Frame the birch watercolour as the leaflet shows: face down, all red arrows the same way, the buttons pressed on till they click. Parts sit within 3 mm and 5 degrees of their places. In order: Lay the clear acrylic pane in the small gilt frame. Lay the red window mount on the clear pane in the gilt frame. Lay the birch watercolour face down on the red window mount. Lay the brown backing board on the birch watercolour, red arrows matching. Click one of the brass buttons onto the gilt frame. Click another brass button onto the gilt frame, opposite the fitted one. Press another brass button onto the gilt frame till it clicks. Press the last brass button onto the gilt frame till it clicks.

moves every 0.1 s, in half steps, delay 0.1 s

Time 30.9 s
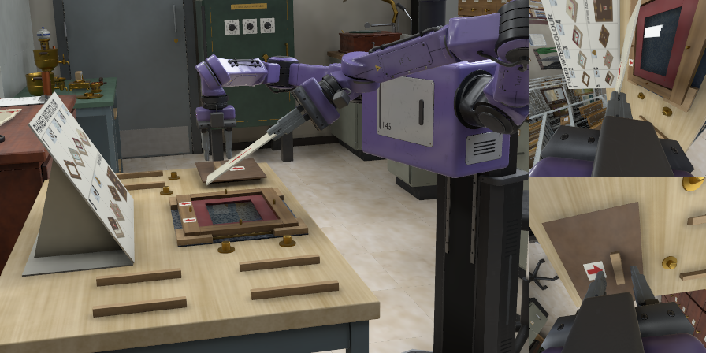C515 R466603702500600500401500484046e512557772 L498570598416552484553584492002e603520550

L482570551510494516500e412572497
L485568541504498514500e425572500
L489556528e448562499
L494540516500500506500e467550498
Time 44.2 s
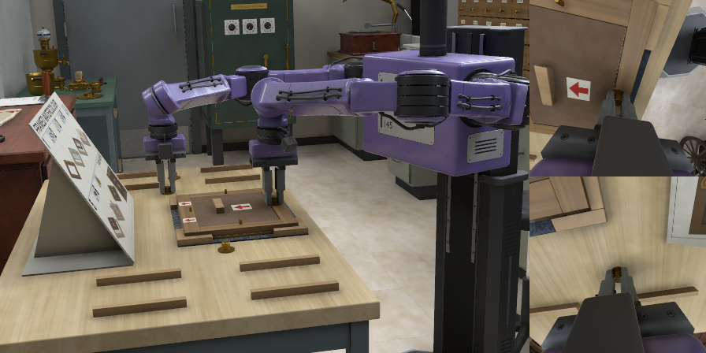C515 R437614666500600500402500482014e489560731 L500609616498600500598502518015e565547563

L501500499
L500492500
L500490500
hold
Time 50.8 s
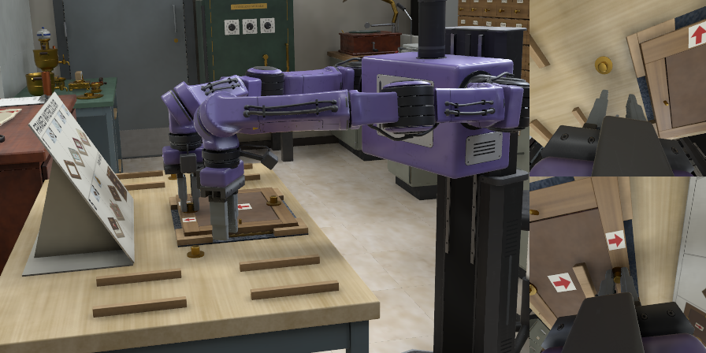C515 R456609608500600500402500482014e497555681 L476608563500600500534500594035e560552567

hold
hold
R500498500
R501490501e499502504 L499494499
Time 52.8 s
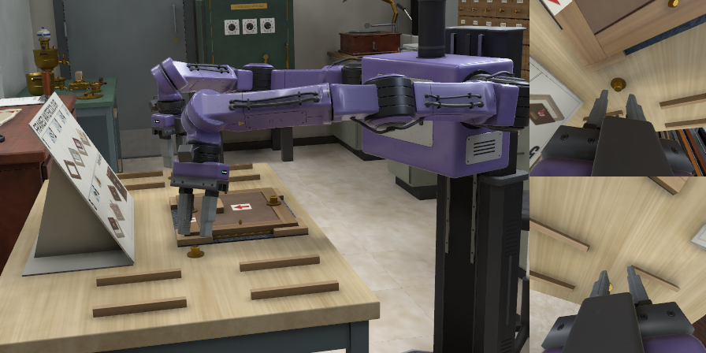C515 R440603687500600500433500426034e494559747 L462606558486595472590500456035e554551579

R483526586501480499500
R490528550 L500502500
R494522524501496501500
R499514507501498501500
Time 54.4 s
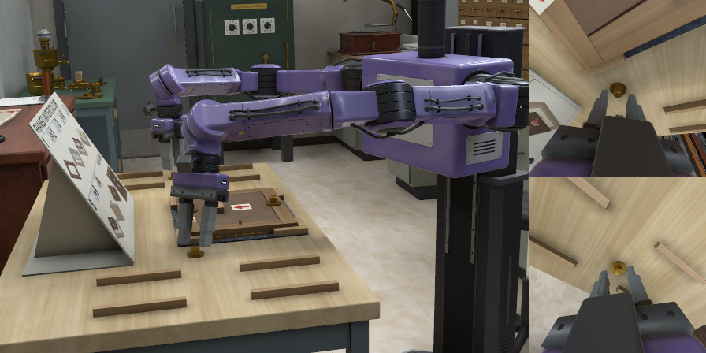C515 R437608702500600500443501418034e499561757 L462611557486595473589500454035e553554579

hold
L500502500
hold
L501500499500500500465
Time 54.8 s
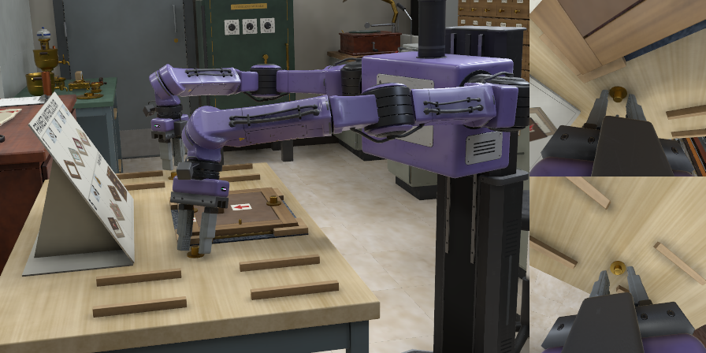C515 R437608702500600500443501418034e499561757 L462613557485595473589500454035e553555579

L500500500
hold
hold
hold
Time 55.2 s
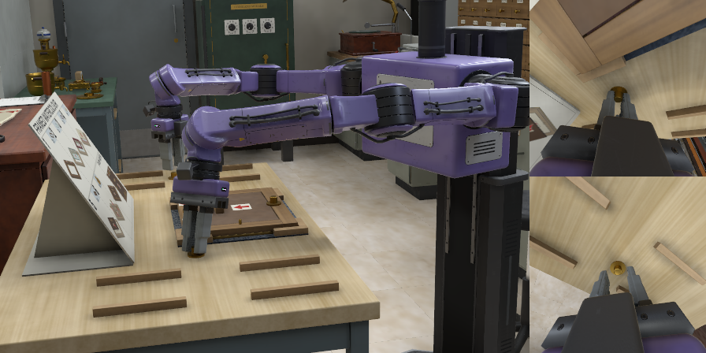C515 R437608702500600500443501418034e499561757 L462613557485595473589500454015e553555579

hold
L500490500
L503480503500502500500
L509464514501512499500
L523454528501524499500
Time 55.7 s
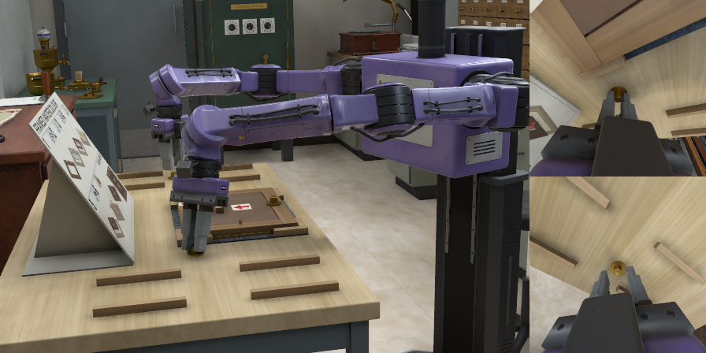C515 R437608702500600500443501418034e499561757 L461612557485595473589500454015e553554579

L537450549503542497500
L554454569503558497500
L565464587503572497500
L571476598501580499500
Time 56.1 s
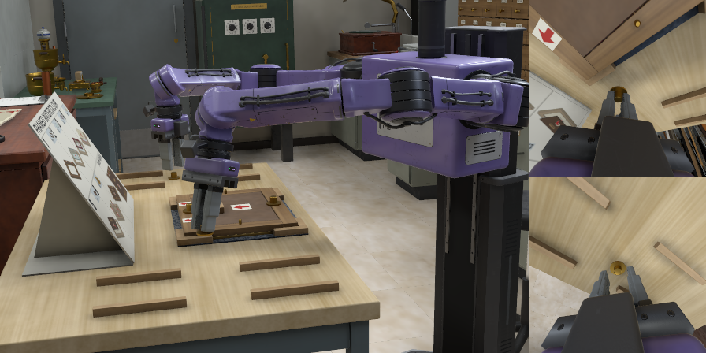C515 R437608702500600500443501418034e499561757 L467604565481595477576500435015e561546568

L567492591500576500500
L556506576500564503500
L537514549501542501500
L520518529500522500500
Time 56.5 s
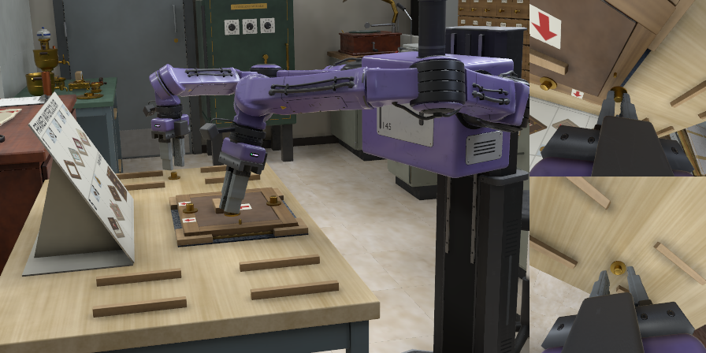C515 R437608702500600500443501418034e499561757 L478601580472595487540499408015e572542557

L508512512501508499500
hold
hold
hold
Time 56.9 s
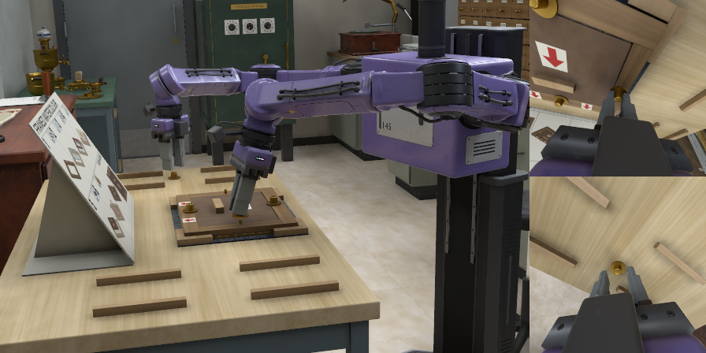C515 R437608702500600500443501418034e499561757 L481603584471595490531500405015e573542555

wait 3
R500506500 L499502499
R500514500 L497504497499502501500
R500526500e504512504 L497508497
R499530501499502501500e501518501 L499510499
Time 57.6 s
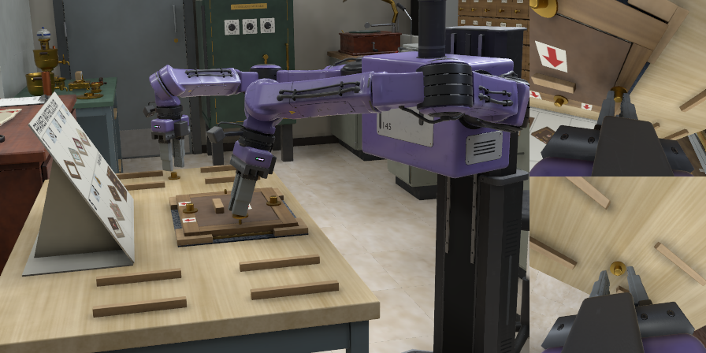C515 R437609702500600500443501418034e499561757 L481604584471595491531500405015e573543555

R500526503e501516501 L500514500
R501516501e501506501 L500518500e497514497
L500524500
R500504500500500500466 L499532499
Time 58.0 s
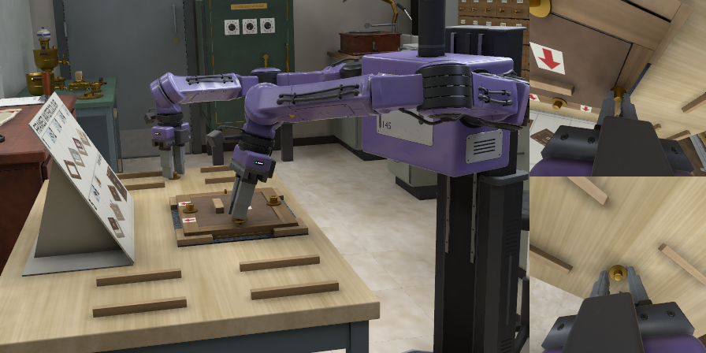C515 R437613702500600500442500418034e500563757 L481606584470595490530500405015e573543555

R499500499 L497530497
L497538497
L497540497
L497538497
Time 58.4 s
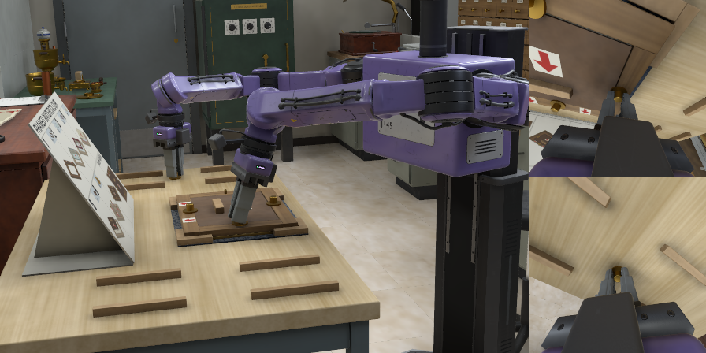C515 R437614702500600500442499418014e500563757 L481607584469595490530500405015e573546555

L497524497
L499510499
L499500499
L499494499
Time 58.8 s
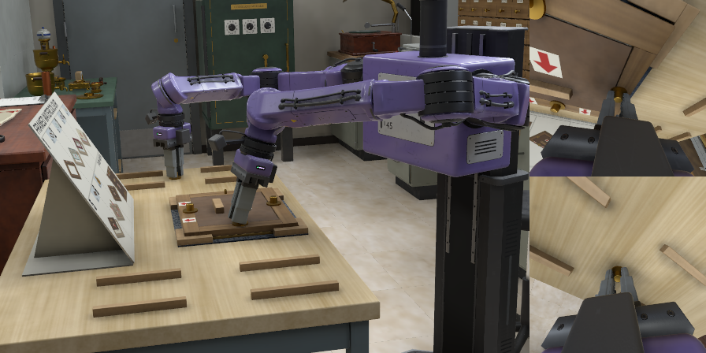C515 R437614702500600500442499418014e500563757 L481608584469595490530500405015e573546555

L499492499
hold
hold
L499492499500500500515
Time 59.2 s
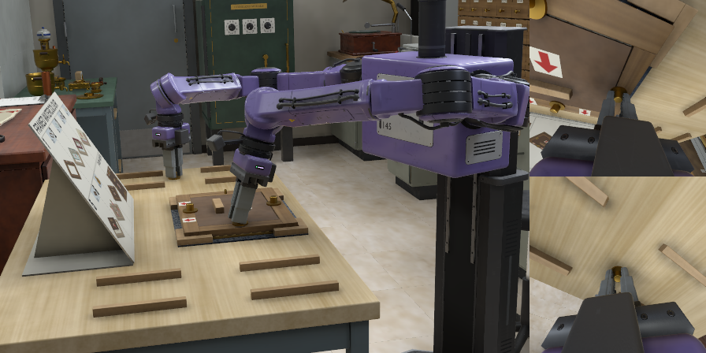C515 R437614702500600500442500418014e500563757 L481608584471595490530500405015e573545555

hold
L500498500500500500500
hold
R500498500 L500496500
R500490500 L500486500
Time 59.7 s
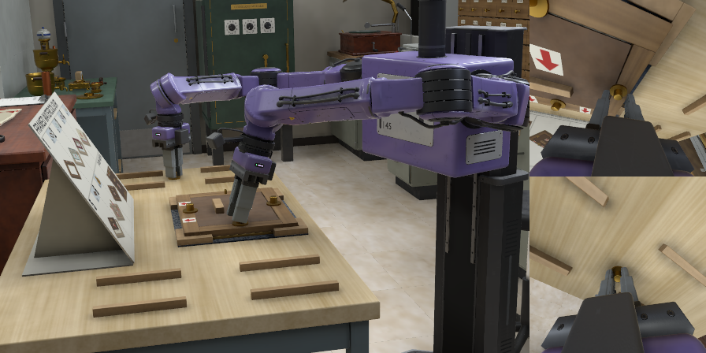C515 R437614702500600500442500418014e500563757 L481607584471595490530500405030e573545555

R506476490500496500500 L500460500500500500536
R517460472500490500500 L500428500
R536456441500480500500 L501400501500500500540
R555460410500470500500 L501384501500500500528
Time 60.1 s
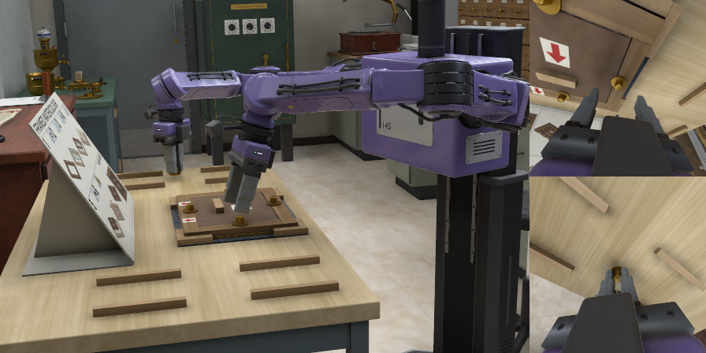C515 R438609699500600500445500416014e499562757 L480598584470595490530500405080e574542555

R571472387500460500500e478496462 L501392501
R579478372500454500500e473502449 L500418500
R582484365500450500500e468502434 L500452500
R583486360500450500500e467500423 L499478499
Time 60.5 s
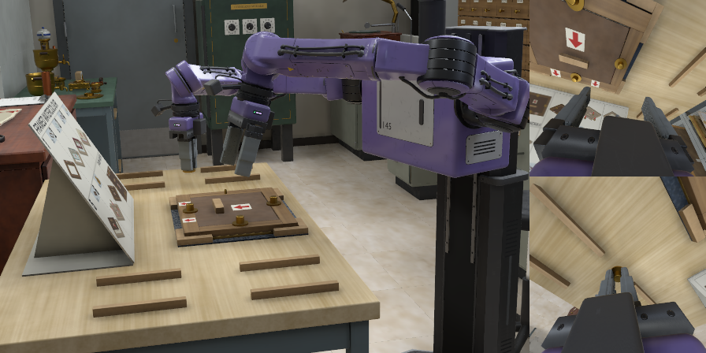C515 R451604679499600500467500406014e496561751 L481581584470595490530500405094e575533558

R581488360500448500500e468496413
R579488362500448497500e472498405
R573494372500450497500e477498402
R561504391499458499500e485504415
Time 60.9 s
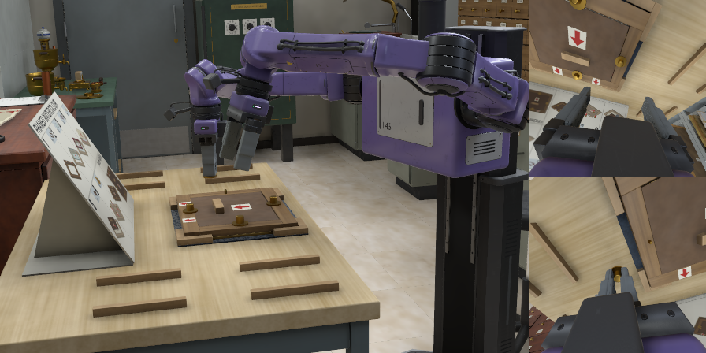C515 R465602654500600501499501400014e490561736 L480579584471595490530500405094e575532559

R545512422499470499500e492512434
R526516456499482499500 L501500501
R510512480
R502508494499496501500
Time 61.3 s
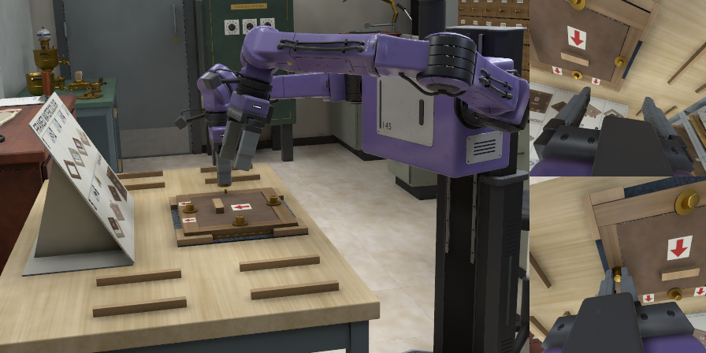C515 R473604641501600501517500401014e488562723 L481579584471595490530500405094e575532558

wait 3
L500500500
hold
hold
R500500500500502500500
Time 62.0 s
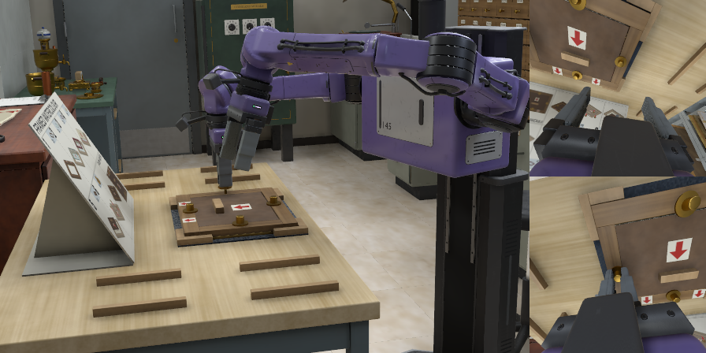C515 R473604641500600500518500402014e488563722 L481579584471595490530500405094e575532558

R500502500
R500506500
R500510500
R500514500
R500518500
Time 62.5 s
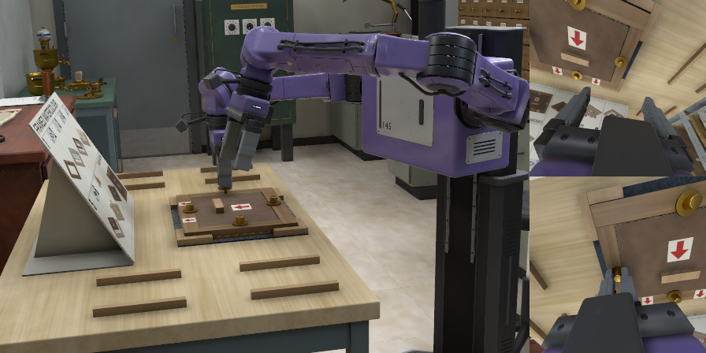C515 R473605640500600500517500401014e488563722 L481579584471595490530500405094e575532558

R500526500
R500530500
R501532501
R501540501
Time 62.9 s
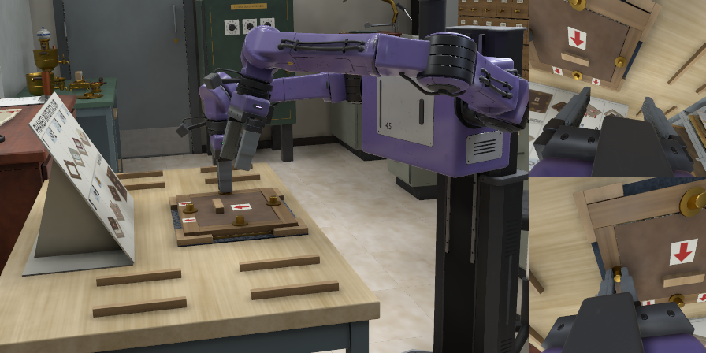C515 R473608640500600500517500401014e488564722 L481579584470595490530500405094e575532558

R499540501
R499534501
R499520501
R499508501
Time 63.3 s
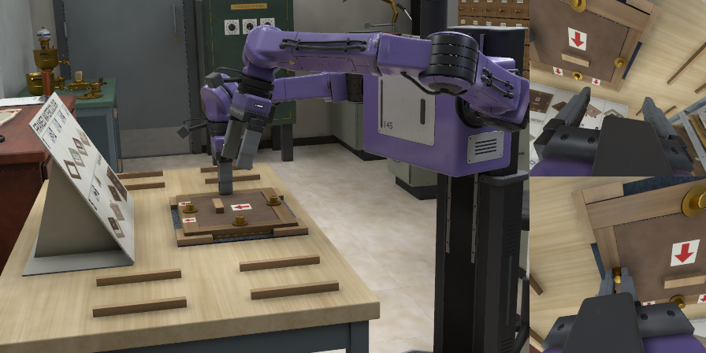C515 R473609640499600499517499401014e488565722 L481579584470595490530500405094e575532558

R499498501e500500500
R499490501e500502497
Re500498500
hold
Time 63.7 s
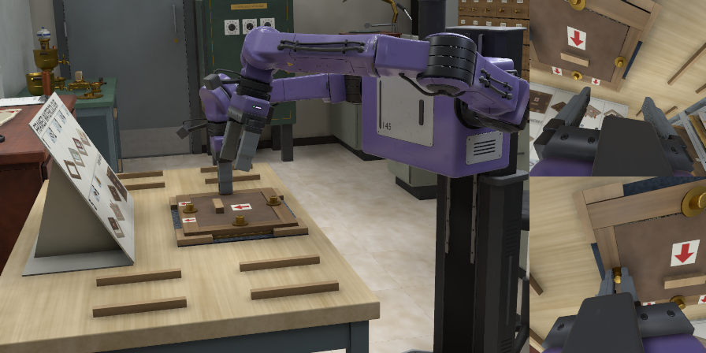C515 R473609640500600500517500401014e488565722 L481579584471595490530500405094e575532558

hold
hold
hold
R500492500500502500516
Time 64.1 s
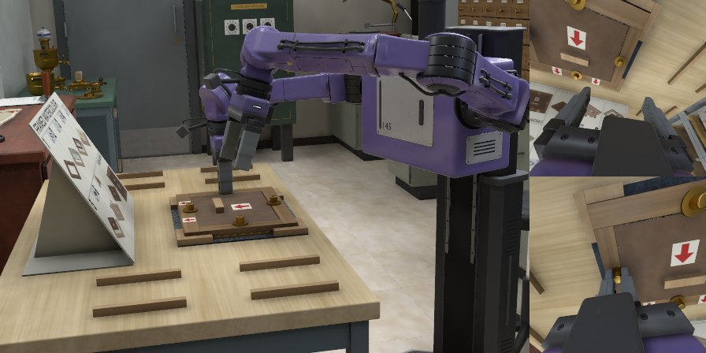C515 R473608640500600500517500402014e488564722 L481579584471595490530500405094e575532558

hold
R500496500
hold
hold
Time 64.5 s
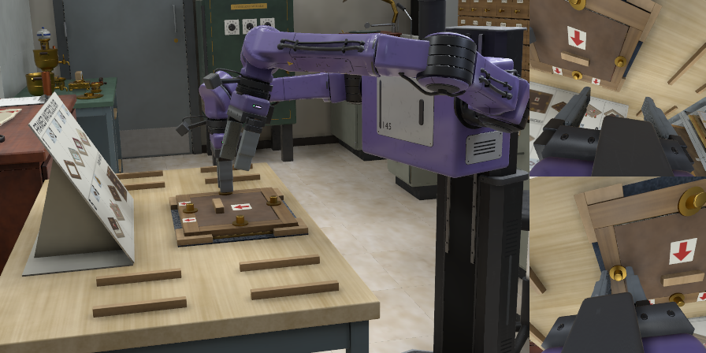C515 R473607641500600500516500401030e488564722 L481579584471595490530500405094e575532558

R500490500
R500476500500500500535
R500444500
R501416499500500500540e499456492
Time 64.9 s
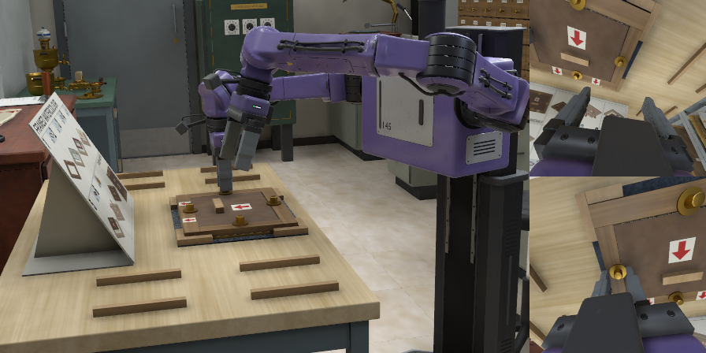C515 R473606641500600500516500401032e488563722 L481579584471595490530500405094e575532558

R500390500500500500531e501442487
R501384499
R500402500
R501434501
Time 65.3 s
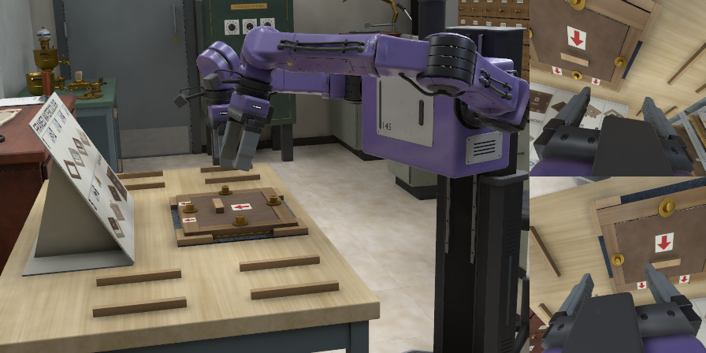C515 R473589640500600500516500401094e488553721 L481579584471595490530500405094e575532558

R501468501
hold
hold
R500500500
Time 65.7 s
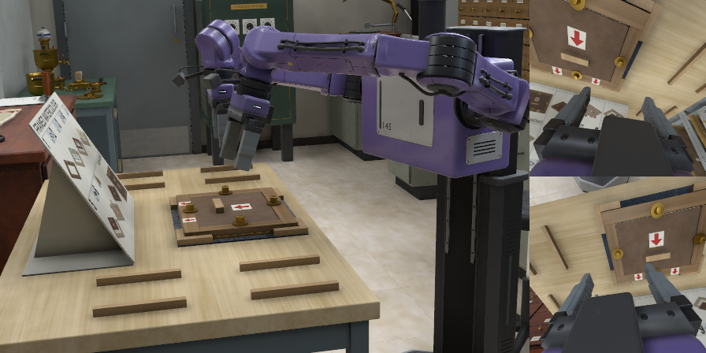C515 R473580640500600500516500401094e489547720 L481579584471595490530500405094e575532558

hold
hold
hold
hold
